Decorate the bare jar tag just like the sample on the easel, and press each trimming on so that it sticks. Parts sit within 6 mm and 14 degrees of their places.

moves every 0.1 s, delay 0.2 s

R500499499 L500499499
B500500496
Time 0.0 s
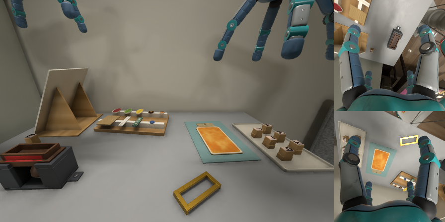C522 R538499308499600500407499537126t500427623i572500623m500572623r428500623e598456266 L444484320499600500593501463126t500573623i573500623m500427623r427500623e378445296 E522521

B500500484
B500500468
B500499453
R501499499 L501499500 B500498443
R501499500 L501499501 B500496434
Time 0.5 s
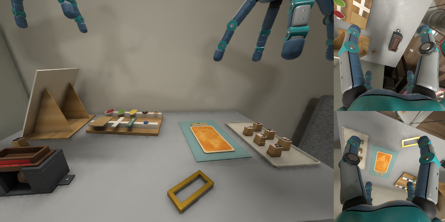C522 R538499308499600500407499537126t500427623i572500623m500572623r428500623e598456266 L444484320499600500593501463126t500573623i573500623m500427623r427500623e378445296 E522521

B500495429
B500493429
B500490434
B500488442
B501486451
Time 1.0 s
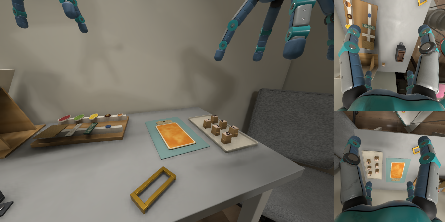C522 R539499308499600500407499537126t500427623i572500623m500572623r428500623e597456268 L445484320499600500593501463126t500573623i573500623m500427623r427500623e377445293 E522521

B501484464
B501482483
hold
L498498497
hold
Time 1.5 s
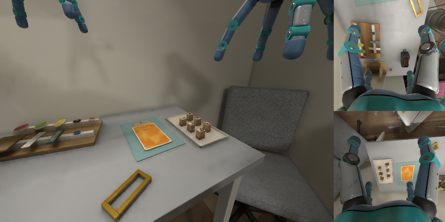C522 R539499308499600500407499537126t500427623i572500623m500572623r428500623e598456266 L445484320499600500593501463126t500573623i573500623m500427623r427500623e378445296 E522521

R500499500
hold
hold
hold
hold
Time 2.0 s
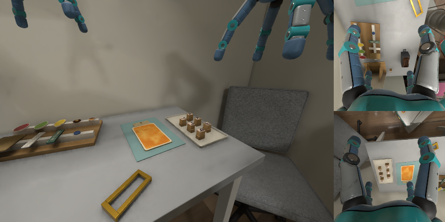C522 R539499308499600500407499537126t500427623i572500623m500572623r428500623e598456266 L444484320499600500593501463126t500573623i573500623m500427623r427500623e378445296 E522521

hold
B500500500 E501500
E516499
E544497
E574494
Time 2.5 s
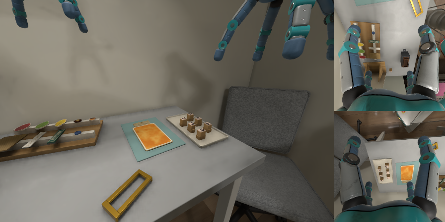C522 R540499307499600500408499538126t500427623i572500623m500572623r428500623e598456264 L446484320499600500592501462126t500573623i573500623m500427623r427500623e379445298 E523521

E592493
E588493
R500499499 E563495
hold
L500499499
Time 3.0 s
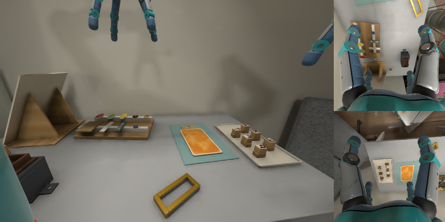C520 R566500285499600500430499572126t500427623i572500623m500572623r428500623e603456223 L485484335499600500570501428126t500573623i573500623m500427623r427500623e415445341 E547519

hold
hold
hold
hold
hold
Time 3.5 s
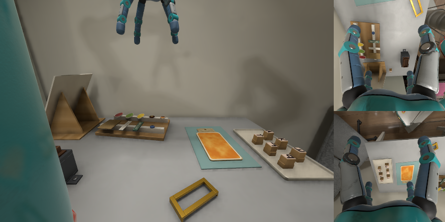C519 R569500282499600500434499575126t500427623i572500623m500572623r428500623e603457218 L491484335499600500566501425126t500573623i573500623m500427623r427500623e421445345 E549519

Li502500499r498500499
Li509500496r491500496
Li514500493r486500493
Li516500491r484500491
Li515500489r485500489
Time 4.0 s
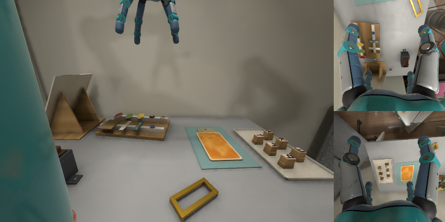C519 R569500282499600500434499575126t500427623i572500623m500572623r428500623e603457218 L491484335499600500566501425126t500573623i580500620m500427623r420500620e421445345 E549519

Li511500491r489500491
hold
hold
R499498500 L491499504500495500500t500498500m500502500
L483500508500489499500t500490500m500510500
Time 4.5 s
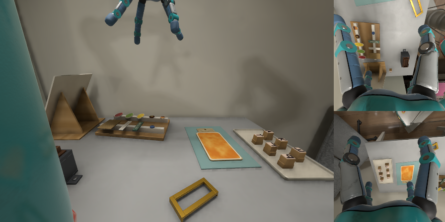C519 R569500282499600500434499575126t500427623i572500623m500572623r428500623e603457218 L491484335499600500566501425126t500573623i592500612m500427623r408500612e421445345 E549519

L475501512500482499500t500488500m500512500
L471501515500477499500t500489500m500511500
L467502517501472499500t500492500m500511500
L465503518501468499500t500494500m500509500
L464503518501466498500t500495500m500504500
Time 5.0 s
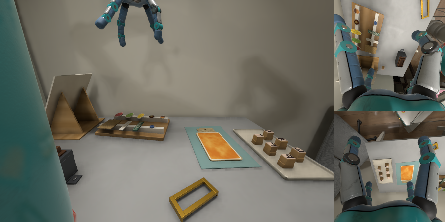C519 R569500282499600500434499575126t500427623i572500623m500572623r428500623e603456218 L478486342501600501588499453104t500559624i592500612m500441623r408500612e407450339 E549519

L464502518501466498500t500495500m500504500
L464502518502466499500t500497501i503500497m500513500r497500497
L464502519502466500500t500502500i504500496m500502500r496500496
L464502519502466500500t500500499m500503500e481510482
L465502519502466499500t500499499m500495499e483511483
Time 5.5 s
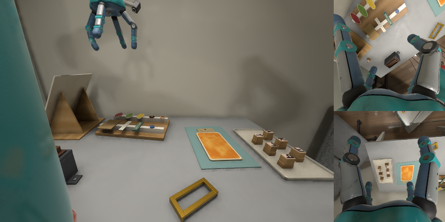C519 R569500282499600500434499575126t500427623i572500623m500572623r428500623e603456218 L459488353502600504599497515087t500553624i592500612m500453624r408500612e392455328 E549519

L465503518502466499500
L464503518502467500500m500497500
L464502518502467501500
L465502519502466501500
L465503519502466500500
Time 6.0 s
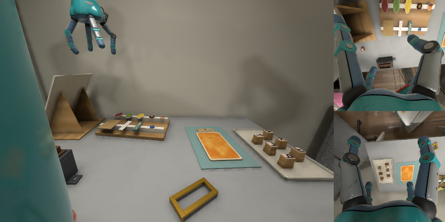C519 R569500282499600500434499575126t500427623i572500623m500572623r428500623e603456218 L441490362500600508575495566091t500552623i592500612m500448623r408500612e385458320 E549519

L465503519502466500500e494503491
L464503518502466501500
L465502518502467502500
L468502517502467502500
L472502515502467501500
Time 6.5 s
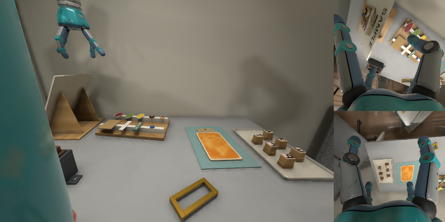C519 R569500282499600500434499575126t500427623i572500623m500572623r428500623e603456218 L421492373493599508514493599091t500552623i592500612m500448623r408500612e382458314 E549519

L477502512501471501500e502499503
L482501509501476502500e503497504
L490500505501486501500e502496502
hold
L500498499500500500500
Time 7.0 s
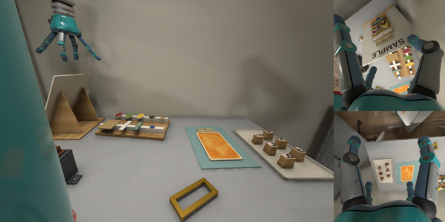C519 R569500282499600500434499575126t500427623i572500623m500572623r428500623e603456218 L410493379487599505467491594091t500552623i592500612m500448623r408500612e383456314 E549519

hold
L500497500500501500500t500495500m500504500
L502489499500505500500t500487497m500511498
L506481497499510500500t500488497m500511497e503492500
L518480494499516500500t500492497m500512494e505490502
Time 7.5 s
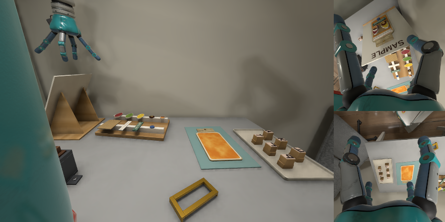C519 R569500282499600500434499575126t500427623i572500623m500572623r428500623e603457218 L410493379487599505468491594087t500550623i592500612m500450623r408500612e383456314 E549519

L530486490499521500500t500493495m500514489e505491503
L539500488499526499500t500487491m500512491
L541513486498530499500t500488492m500511494
L540523486498531499500m500510498
L538528487498531500500m500506499
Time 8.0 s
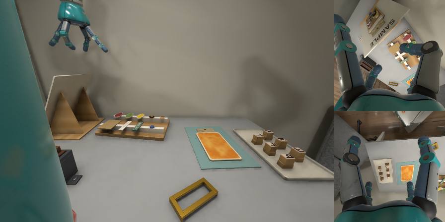C519 R569500282499600500434499575126t500427623i572500623m500572623r428500623e603456218 L426489374490599508511493599045t500529613i592500612m500471612r408500612e385453316 E549519

L535532488498531500500t500498499m500506499
L532535489498531500500t500497500m500504500
L530537490499531500500t500495500
L527539491499531500500t500496499m500502499
L524541491498531500500t500491495i502500498m500512493r498500498
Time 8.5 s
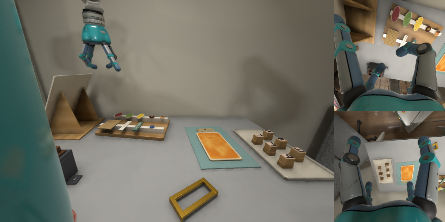C519 R569500282499600500434499575126t500427623i572500623m500572623r428500623e603456218 L443505368495599509559496580032t500525611i592500612m500479611r408500612e388453320 E549519

L522543492498531500500t500499499i504500497m500503498r496500497
L519544493499531500500t500494497i502500498m500511494r498500498
L515545494500531501500t500502503i502500498m500495504r498500498
L510543496500531501500i503500497r497500497
L507539497499530501500i503500497r497500497
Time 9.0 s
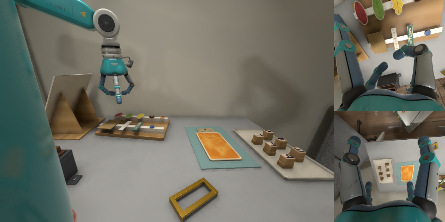C519 R569500282499600500434499575126t500427623i572500623m500572623r428500623e603456218 L456529364499600508594499534017t500517608i592500612m500488607r408500612e394453329 E549519

L503531498499527501500
L501522498500522500500m500498500
L500511499501512500500
L499503500500504500500
hold
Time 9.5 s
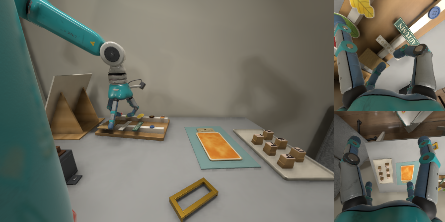C519 R569500282499600500434499575126t500427623i572500623m500572623r428500623e603456218 L459546363501600507599500486026t500520611i591500613m500481611r409500613e400457336 E549519

hold
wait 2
L500498499
L499497499
hold
hold
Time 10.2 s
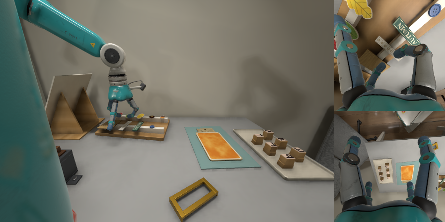C519 R569500282499600500434499575126t500427623i572500623m500572623r428500623e603456218 L459547363501600507599500485026t500520611i591500613m500480611r409500613e400457337 E549519

hold
L501507500
L502516500501499499500
L501518500
L500514499
L499510499
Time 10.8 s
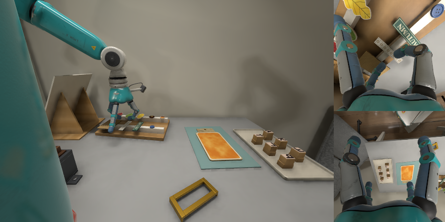C519 R569500282499600500434499575126t500427623i572500623m500572623r428500623e603456218 L459550364501600508599500486026t500520611i591500613m500480611r409500613e402458338 E549519

L499508499
L499506500
L500504500
L499503500
hold
